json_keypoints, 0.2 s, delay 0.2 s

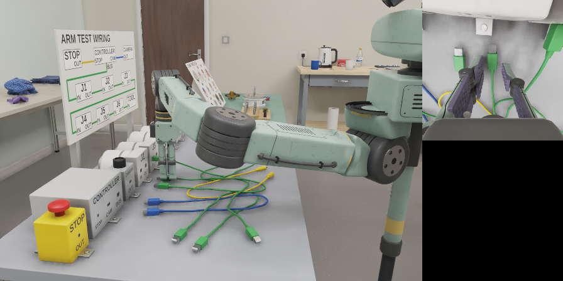R 724 -124 31, 0 0 -100, 7 -100 0, 30. Base. Camera 461 804 398, 15 -95 -28, -99 -15 0
{"arm": {"points": [724.3, -124.2, 151.3, 722.0, -99.1, 31.4, 725.4, -149.0, 31.3]}, "base": [0.0, 0.0, 0.000]}

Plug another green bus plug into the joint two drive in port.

{"arm": {"points": [724.4, -123.9, 139.4, 722.4, -98.8, 19.4, 725.8, -148.8, 19.4]}, "base": [0.2, -0.1, 0.000]}
